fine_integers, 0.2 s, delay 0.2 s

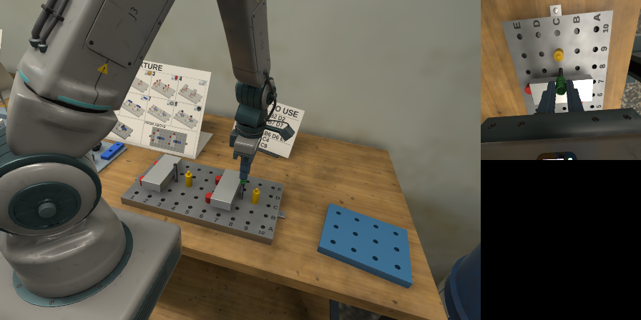R 411 -194 123, 1 0 -100, -100 1 -1, 16. Base. Camera -131 -283 552, 80 15 -58, 25 -96 9
41132,-19448,12325,-22092,22274,-47,1607,0,0,0

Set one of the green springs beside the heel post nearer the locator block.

41126,-19456,8941,-22092,22269,-51,783,0,-1,2
